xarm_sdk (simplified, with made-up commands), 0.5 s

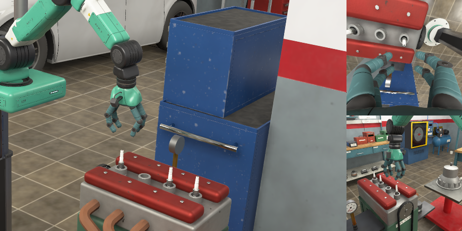R 597 -33 1083, -3 12 -99, -98 -20 0, 50, tips 18 -33 146, 18 33 146, -18 32 147, -18 -32 147. Camera 1584 -1434 1754, -47 81 -34, 84 53 9
arm.set_servo_cartesian([597.0, -33.4, 1083.0, 179.9, 7.2, -78.7])
arm.set_gripper_position(335)
arm.move_thumb(18.2, -32.8, 146.4)
arm.move_index(18.4, 32.9, 146.5)
arm.move_middle(-18.4, 32.2, 146.5)
arm.move_ring(-18.4, -32.0, 146.7)

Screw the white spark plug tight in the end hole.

finish()
